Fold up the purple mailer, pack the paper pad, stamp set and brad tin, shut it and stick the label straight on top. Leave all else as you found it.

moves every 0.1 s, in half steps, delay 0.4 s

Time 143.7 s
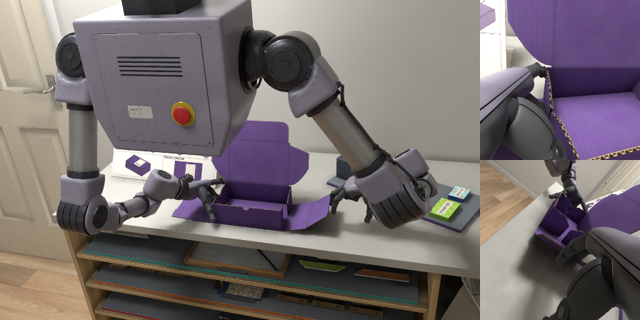C527 R558694529481598512410478538078t515500624i525593626m505592625r489540566l473538560e564634447 L469701559566572481471501404096t515532613i529365603m505460564r489462559l473458601e397645477

R431470517511502502500
R427476519511502502500m500501501
R425486520512504500500
R425496520513504498500i500502500
R429514517515504498500m500499500
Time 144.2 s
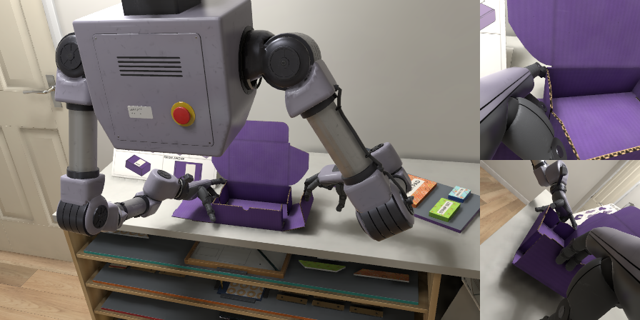C527 R540686535479595523412471538077t515501624i525592626m505594625r489540566l473538560e556637442 L469701559566572481471501404096t515532613i529365603m505460564r489462559l473458601e397645477

R437526515514504499500
R462522509509504501500i500501499
R486508503
R501502498501500498500i500501500
hold
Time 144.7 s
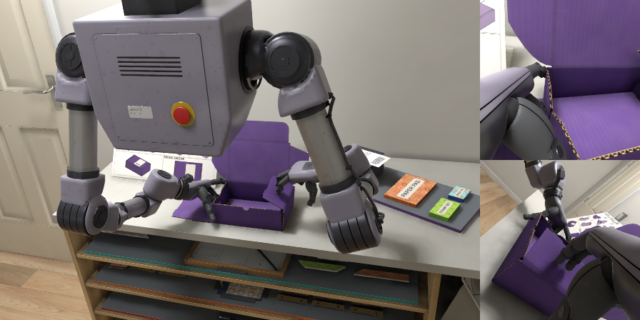C527 R521686541480592535413467537078t515501624i525593626m505594626r489540566l473538560e539643441 L469701559566572481471501404096t515532613i529365603m505460564r489462559l473458601e397645477

R499502497t500502500i500496500m500499499
R496504500501498498500t500506500i499494500m500496499
R491508499500498496500i499494500m500495500
R491510499501498494500t499505500i499493500m500495500
R491510499502496492500t499505500i499493500m500495500
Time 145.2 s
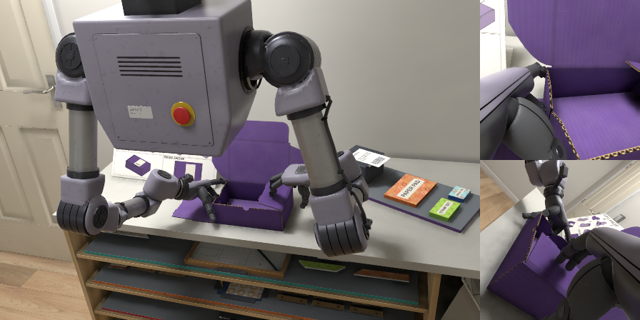C527 R519687541480591537413466537077t515501624i525594625m505593625r489540566l473538560e537644441 L469701559566572481471501404096t515532613i529365603m505460564r489462559l473458601e397645477

R491510499501496494500t500505500i499493500m500495500
R490510501501496494500t500505500i499493500m500495500
R490510501503498495500t500504500i499494500m500495500
R492508502504500493500t500504500i499494501m500495500
R493506503506502494500t500504500i499495501m500495500
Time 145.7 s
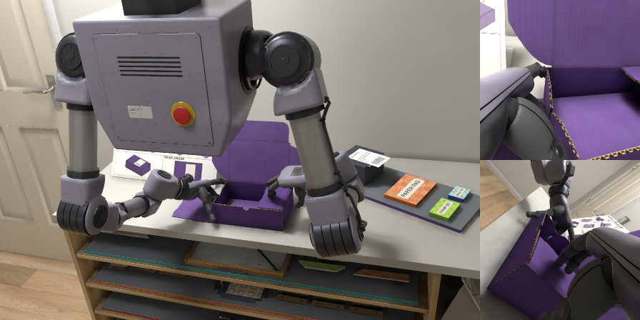C527 R516689542483591538411470534061t515510624i524586625m505585625r489540566l473538560e534645442 L469701559566572481471501404096t515532613i529365603m505460564r489462559l473458601e397645477

R494506506506502494500t500504500i500500501m500495500
R497508505505502491500t500504500i500501500m500495500
R498508503504502486500t500504500m500495500
R500510500501502482500t500504500m500495500
R503510499501502479500t500504500m500501500
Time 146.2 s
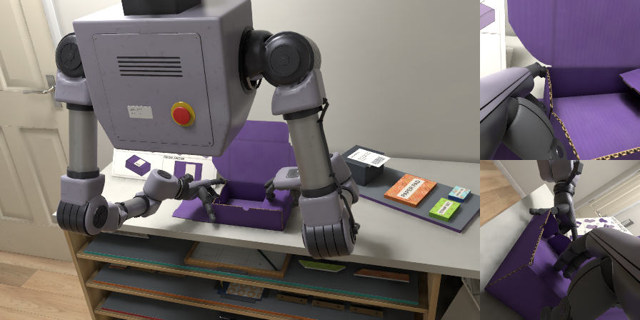C527 R514690543487590542410472533047t515516624i523579626m505577625r489540566l473538560e530645442 L469701559566572481471501404096t515532613i529365602m505460564r489462559l473458601e397645477

R504510500502502478500t500504500m500501500
R504510500500502477500t500504500
R503512499499502478500t500504500
R503510499499500478500t500503500m500500501
R505510499498500480500t500503500
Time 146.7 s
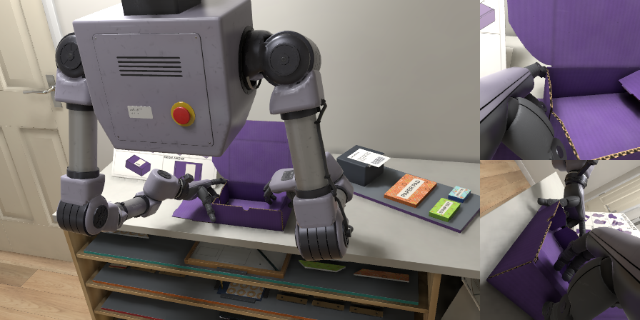C527 R515692544502589545407485533041t515522624i524581625m505575625r489540566l473538560e526645440 L469701559566572481471501404096t515532613i529365602m505460564r489462559l473458601e397645477

R505510499499502483500t500503500
R506510501496502491500t500503500
R508508502495500497500t500503500m500499499
R511508502493500500500t500503500
R509508501493500503500t500503500
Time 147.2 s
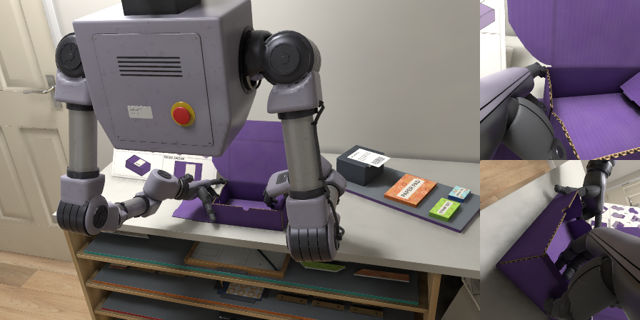C527 R516695545518588544406502534036t515527624i524581625m505576626r489540566l473538560e522646440 L469701559566572481471501404096t515532613i529365602m505460564r489462559l473458601e397645477

R507506500495500501500m500499500
R507504500496500500500t500502500m500500501
R505504499497500501500t500502500m500500501
R503502499t500503500m500499500
hold
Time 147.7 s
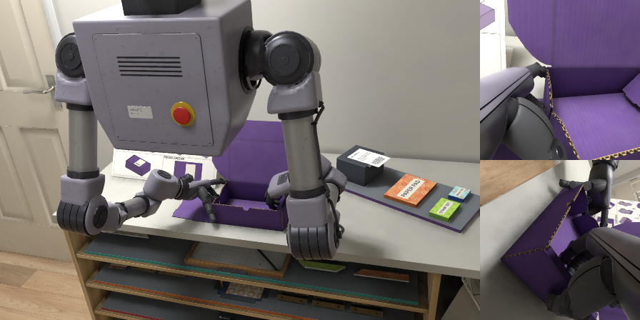C527 R517697545518590540406504534032t515531624i524581625m505576625r489540566l473538560e523646442 L469701559566572481471501404096t515532613i529365602m505460564r489462559l473458601e397645477

Rt500503500
hold
Rt500503500
hold
R501500498495500497500t500505498i500496500m500496499
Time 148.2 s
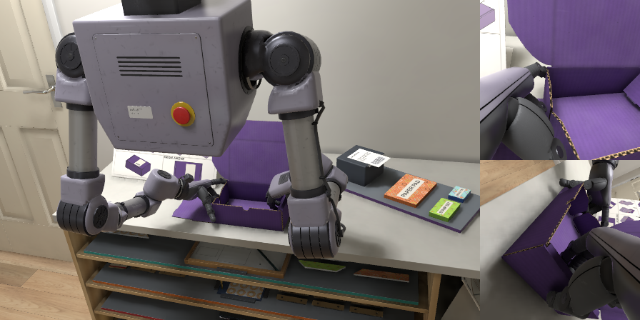C527 R518697545518590539406504534028t515536624i524581626m505576626r489540566l473538560e524647443 L469701559566572481471501404096t515532613i529365602m505460564r489462559l473458601e397645477

R501498498491502495500t502520492i499488499m500488497r500501498l500500498
R500498500492502498500t504533483i498481497m500481494r500500497
Rt505535480i499482496m500481493r500500497l500500497
Rt506536479i499487496m500485494r500500497
Rt507534480i500494498m500489496r500500497l500500498
Ri500495499r500500497l500500498
